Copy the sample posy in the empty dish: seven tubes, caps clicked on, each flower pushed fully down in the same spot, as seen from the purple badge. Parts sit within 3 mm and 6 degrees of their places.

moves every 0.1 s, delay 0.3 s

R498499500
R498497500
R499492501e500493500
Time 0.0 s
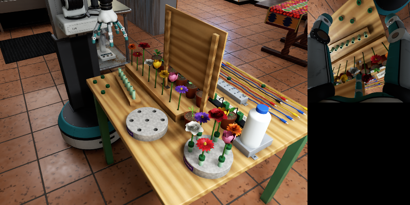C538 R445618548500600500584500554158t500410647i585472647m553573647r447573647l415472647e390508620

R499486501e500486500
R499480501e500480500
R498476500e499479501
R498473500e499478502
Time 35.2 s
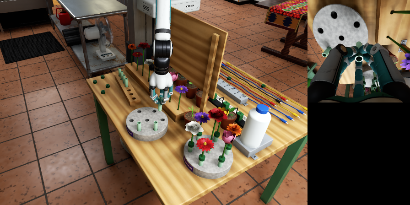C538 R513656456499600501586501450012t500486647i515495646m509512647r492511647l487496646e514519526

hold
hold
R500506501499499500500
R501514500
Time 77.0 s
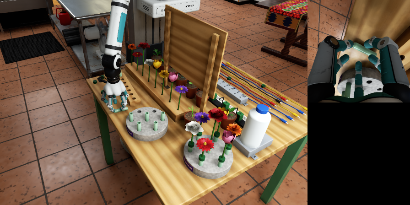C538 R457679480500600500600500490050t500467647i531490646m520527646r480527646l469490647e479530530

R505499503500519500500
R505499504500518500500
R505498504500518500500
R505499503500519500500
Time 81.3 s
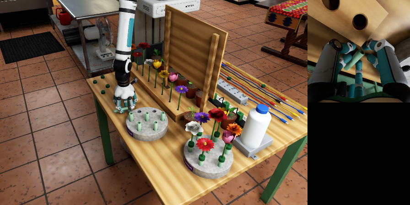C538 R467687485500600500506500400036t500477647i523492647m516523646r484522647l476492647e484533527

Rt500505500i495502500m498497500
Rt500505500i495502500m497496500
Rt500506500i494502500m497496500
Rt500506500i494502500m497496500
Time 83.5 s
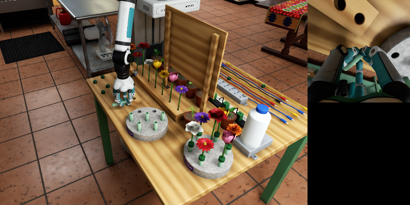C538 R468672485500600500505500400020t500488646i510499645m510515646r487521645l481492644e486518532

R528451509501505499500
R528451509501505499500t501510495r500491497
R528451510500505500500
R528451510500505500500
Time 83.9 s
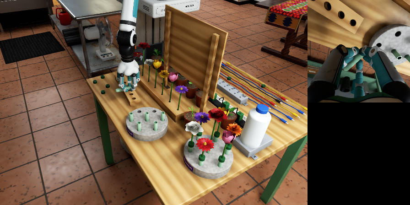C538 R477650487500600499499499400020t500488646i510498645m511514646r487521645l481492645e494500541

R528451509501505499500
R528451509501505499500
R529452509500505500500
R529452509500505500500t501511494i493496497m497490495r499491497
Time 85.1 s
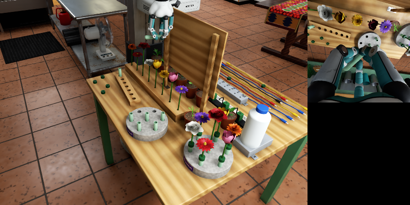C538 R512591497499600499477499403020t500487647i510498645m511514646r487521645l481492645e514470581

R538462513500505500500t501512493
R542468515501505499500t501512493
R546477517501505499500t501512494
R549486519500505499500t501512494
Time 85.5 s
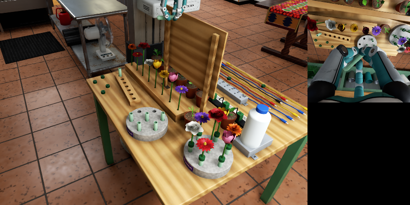C538 R528570502499600499469499405020t500488647i510498645m511514645r486521645l481492645e516466596

R551496521500505499500t501512493
R551503521501505499500t501512493
R551508520501505499500t501512493
R550512520500505499500t501512493
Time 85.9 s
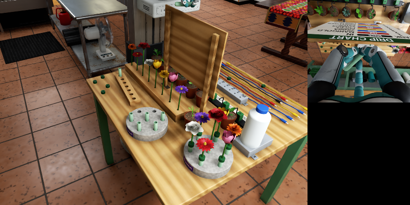C538 R548562510499600499462499408020t500488647i509498645m511514645r486521645l481492644e517466601

R549516520500505499500t501512493
R549518520500505499500t501512493
R549519519500505499500t501512493m498489495l503507498
R548519519500505499500t501512493
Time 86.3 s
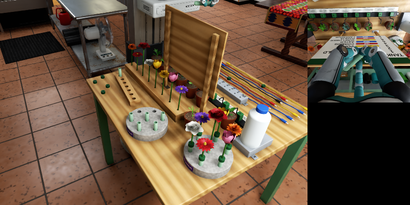C538 R570566519499600500455499411020t500488647i509498645m511514645r486521645l481492644e521466599

R548520520501505499500t501512493
R548520520500505499500t501512493
R548520519500506499500
R548520519500506499500
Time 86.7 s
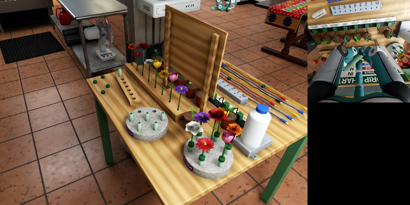C538 R588572526499600500449499414020t500488647i509498645m511514645r486521645l481492645e527467595

R547521519500505499500
R543519518500504499500
R527512512
R509504505500501499500
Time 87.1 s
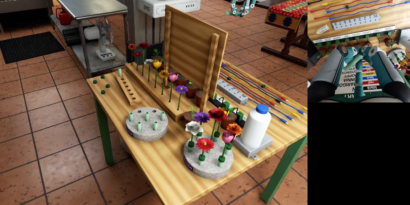C538 R610581534499600500442499419020t500488647i509498645m511514645r486521645l481492645e539471589

hold
hold
R498499500500500499500
hold
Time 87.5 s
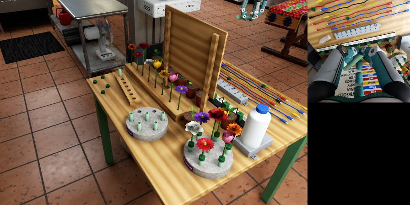C538 R623587539499600500439499421020t500488647i509498645m511514645r486521645l481492645e547474587

R509504504500501499500
R527511512500503500500
R537515516500504500500
R532513514500503500500
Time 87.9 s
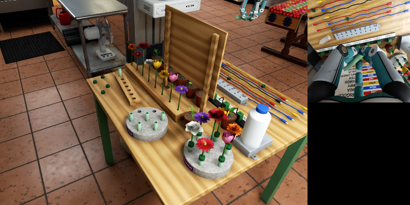C538 R623587539500600500438500421020t500488647i509498645m511514645r486521645l481492645e548475587

R519510506499503497500
R508510498497503493500
R503511493495504490500
R502513491495505488500
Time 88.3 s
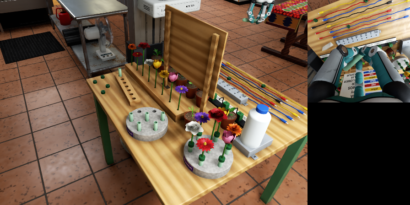C538 R635592544499600500435499424020t500488647i509498645m511514645r486521645l481492645e557479586

R504516490494505487500
R504517490494506487500
R504517490494506487500
R504517490495507487500
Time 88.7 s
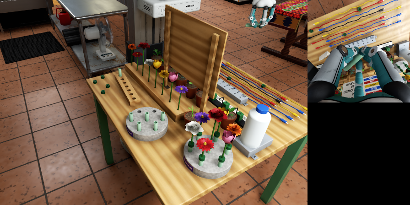C538 R639598541514599493430504429020t500488647i509498645m511514645r486521645l481492645e556479585

R504517490495507487500
R504518489495507487500
R504519489496506487500
R504521489496506487500
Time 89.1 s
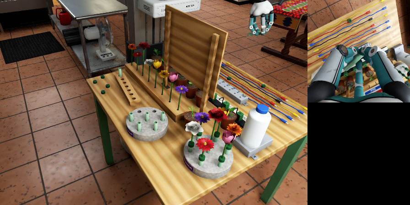C538 R643606536530594483425512435020t500488647i509498645m511514645r486521645l481492645e557480584

R505522490496506487500
R505522490496505487500
R504523489495505488500
R504525488493505489500
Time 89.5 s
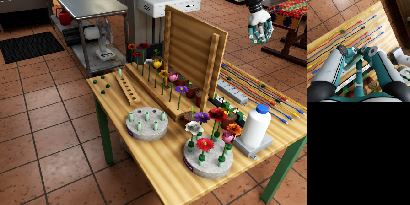C538 R645615531545585473422523441020t500488647i509498645m511514645r486521645l481492645e561484580

R505526488491505490500
R505526489489505490500
R505526490488505491500
R505526490488505493500
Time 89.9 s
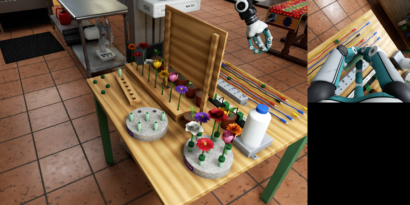C538 R648624527555576465423530445020t500488647i509498645m511514645r486521645l481492645e567490576

R505525491487505494500
R505524491487505495500
R504524492487505495500
R504523493487505495500
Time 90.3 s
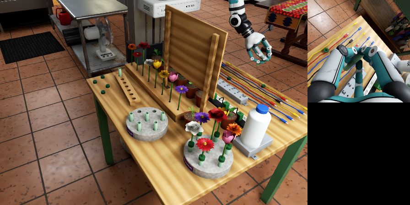C538 R652636521560560448422531445020t500488647i509498645m511514645r486521645l481492645e580506572

R504522493487505496500
R504521493487505496500
R503520494488505495500
R503519495488505494500
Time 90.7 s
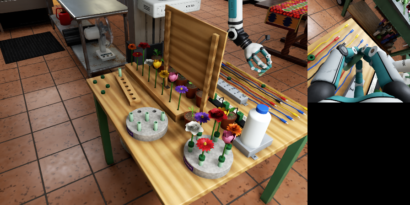C538 R654645517560547435420526446020t500488647i509498645m511514645r486521645l481492645e587519572

R503517495488505494500
R502517494489505494500
R502516495490505494500
R502515496490505493500
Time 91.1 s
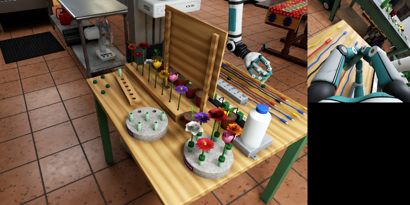C538 R656653514557530424418522447020t500488647i509498645m511514645r486521645l481492645e594536573

R502513497491505494500
R500513498494503496500
R499514499497502497500
R499517499
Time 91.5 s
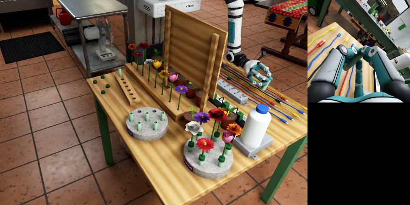C538 R657660511553513416416521450020t500488647i509498645m511514645r486521645l481492645e597554574

R499516500
R499509501
hold
hold
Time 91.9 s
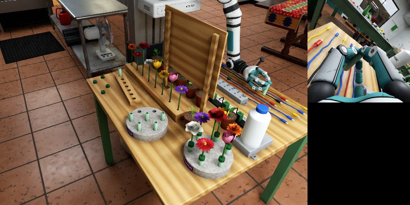C538 R658668510550505414415522452020t500488647i509498645m511514645r486521645l481492645e596568576

R498498500
R498500500
R498505500
R498509500
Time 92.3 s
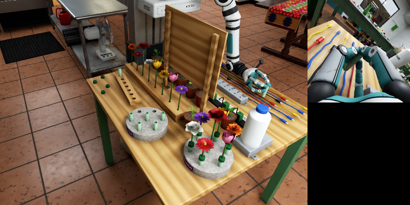C538 R658669510550505414415522452020t500488647i509498645m511514645r486521645l481492645e596569576

R498509500
R498507500t501507496i496498498m499494497r500495498l502504498
R499503500t500501500i499500500m500499500r500499500l500501500
Rt500499500i501500500m500501500r499500500l499500500
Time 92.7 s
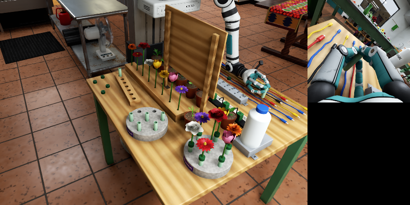C538 R657672510550505414415522452020t500488647i509498645m511514645r486521645l481492645e595573576

Rm500501500r499500500
Ri501499500m501500500r498500500l498500500
Rt500499500m501501500r498501500
Rt500496500i504498500m503503500r496503500l495499500
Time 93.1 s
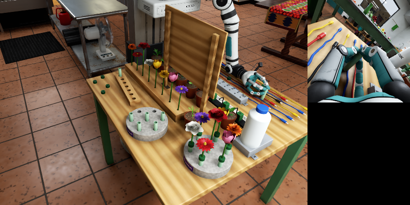C538 R657674510550505414415522452023t500486647i511498646m511515646r486522646l480491645e595574576

Rt500488499i512495500m505507500r493507500l489498501
Rt500485499i516493500m506509500r492509500l487497501
Rt500490500i513495501r494507501l491498502
Rt500496500m502503501r498503501l496500501
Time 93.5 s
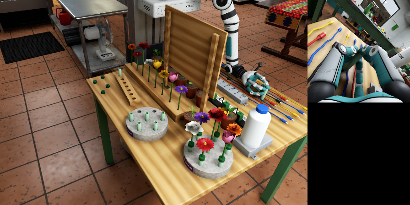C538 R657674510550505414415522452026t500484647i512497646m512516646r485523646l478491645e595574576

Rr500500501l500501501
Rr501498500
Rm499499500r501498500l502501500
R496499503r502497500l503501500
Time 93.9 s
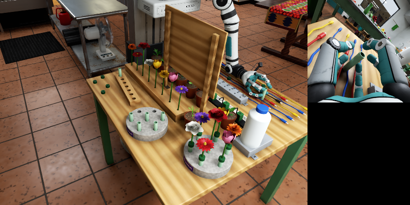C538 R657674510550505414415522452048t500471647i527491646m518524647r478531647l467489647e595574576

R492498511l503501500
R489493518r502497500l503501500
R489483519l503501500
R491473515r502497500
R494468511500500501500
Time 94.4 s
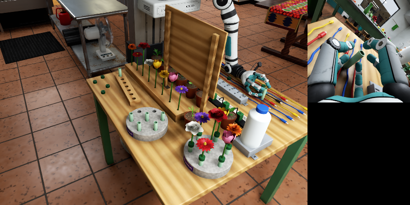C538 R655674513551506414415522452045t500471647i528491646m517523647r480528647l470490647e596572578

R495469507501500501500r502497500
R496479503502499502500
R497490501503498503500
R498494499505497505500
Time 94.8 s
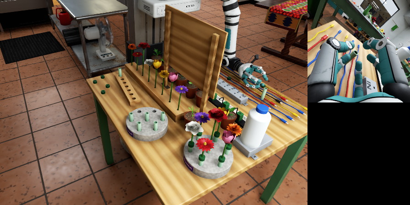C538 R653665519551506414415522451043t500471647i528491646m517523647r481526647l472491647e599561580

R499495498508496507500
R500494497509495508500
R500494498509495508500
R500494497510495507500
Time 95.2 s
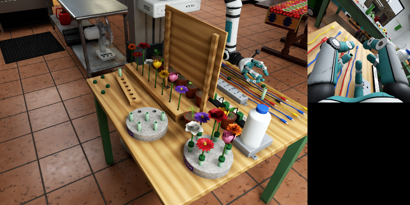C538 R652659519553515417416520450042t500471647i528491646m517523647r483524647l472491647e598548578

R500494497510494507500
R500494497510494507500
R500494498510494507500
R500494497511495506500
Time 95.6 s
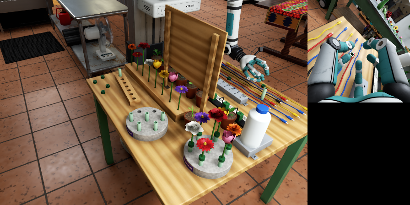C538 R653658518557532424418518446042t500471647i528491646m517523647r483523647l472491647e595537574

R500494497511495506500
R500494497510494507500
R501494497510493507500
R501494496510494508500
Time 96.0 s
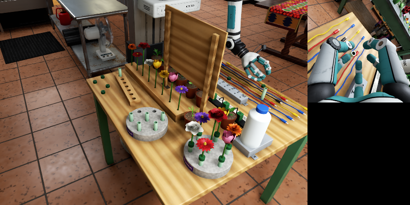C538 R653656517558546433420518443042t500471647i528491646m517523647r483523647l472491647e591529571

R501495496510494508500t500503500i498501500m498498500r502498500l503501500
R501495496509494508500t500505500i496501500m497496500r503496500l505502500
R501496496508493509500i495501500
R501496496507493510500t500502499i498501499m499498499r502498499l503501499
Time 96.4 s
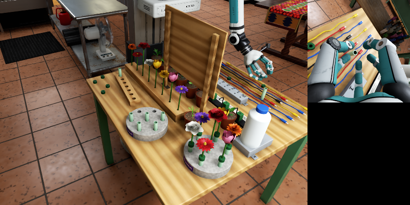C538 R654655516558562446423518439042t500471647i528491646m517523647r483523647l472491647e586521567

R501496496507493510500t500505498i493502497m496494497r504494497l508502497
R501498497506493511500t500501500i499501500m500499500r501499500l501500500
R501498496504493512500t500502500i497501499m498497499r502497499l503501499
R502498497503492512500t500504499i494502498m496495498r504495498l506502498
